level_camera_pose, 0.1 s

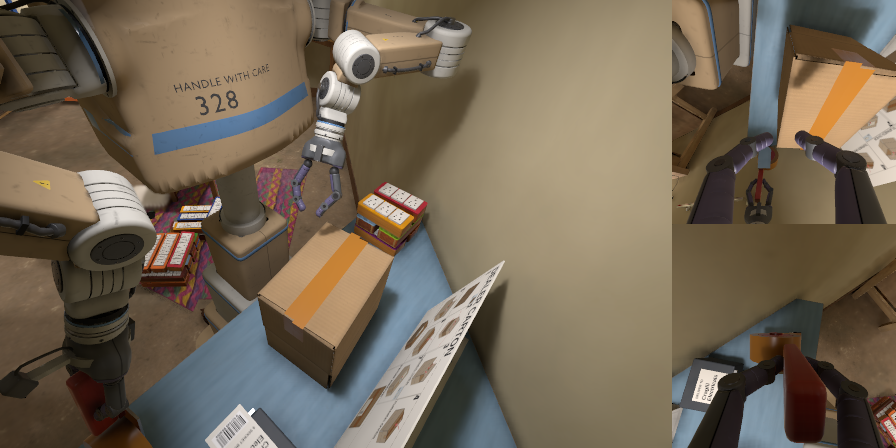R -293 494 119, -22 91 -36, -86 -1 52, 15, tips 0 -6 145, 0 26 146. L -23 436 491, -19 87 -46, 93 0 -38, 24, tips 0 21 146, 0 -20 146. Base. Camera 741, 5 70 71, 100 -7 0
R427624280478591464414499552015t500500500i500500500 L494609373481587454593500462024t500500500i500500500 B500500500

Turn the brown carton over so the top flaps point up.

R425632283478591464414500551001t500527482i500464484 L494609373481586453593500462024
